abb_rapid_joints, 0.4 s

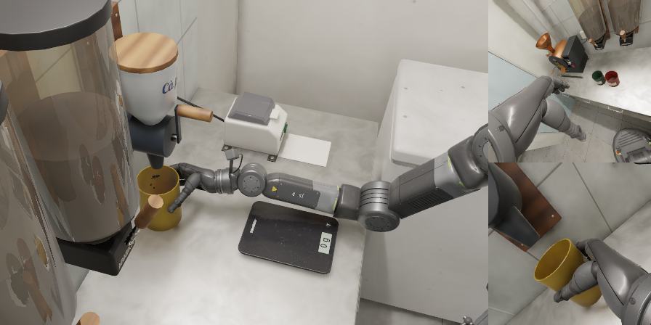R joints 15 26 36 69 -142 19 -126, 527 -671 81, 97 8 -23, 9 -100 0, 96, tips 15 -10 124, 21 103 125, 4 101 125, -12 100 121, -27 97 106. L joints 158 8 -88 71 -63 105 -113, 300 -29 629, 0 0 -100, -100 0 0, 96, tips 15 12 123, 21 -106 124, 4 -106 125, -13 -107 122, -28 -104 102. Torso joints 336. Camera 774 94 947, -38 -61 -69, -87 49 4
T_ROB_R: MoveAbsJ [15.1,26.3,36.3,68.6,-141.5,18.5,-125.7], vmax, fine, tool0;
T_ROB_R: g_MoveTo 96.0;
T_ROB_R: Set_thumb [14.7,-9.8,123.7];
T_ROB_R: Set_index [21.4,103.0,125.0];
T_ROB_R: Set_middle [4.2,100.7,125.2];
T_ROB_R: Set_ring [-12.4,99.9,121.4];
T_ROB_R: Set_little [-27.4,96.7,105.9];
T_ROB_L: MoveAbsJ [157.6,8.0,-88.1,70.7,-63.4,104.6,-113.2], vmax, fine, tool0;
T_ROB_L: g_MoveTo 96.0;
T_ROB_L: Set_thumb [15.0,12.0,123.1];
T_ROB_L: Set_index [21.1,-105.6,124.2];
T_ROB_L: Set_middle [4.0,-106.2,125.3];
T_ROB_L: Set_ring [-12.5,-106.9,121.5];
T_ROB_L: Set_little [-28.1,-104.4,102.2];
Set_torso [335.7];

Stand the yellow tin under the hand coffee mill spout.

T_ROB_R: MoveAbsJ [15.2,26.2,36.4,68.5,-141.7,18.7,-125.7], vmax, fine, tool0;
T_ROB_R: g_MoveTo 83.8;
T_ROB_R: Set_thumb [14.8,-7.1,123.6];
T_ROB_R: Set_index [21.0,101.7,125.5];
T_ROB_R: Set_middle [4.3,99.8,125.3];
T_ROB_R: Set_ring [-12.4,99.4,121.4];
T_ROB_R: Set_little [-27.4,97.2,106.4];
T_ROB_L: MoveAbsJ [157.6,7.9,-88.2,70.6,-63.4,104.6,-113.2], vmax, fine, tool0;
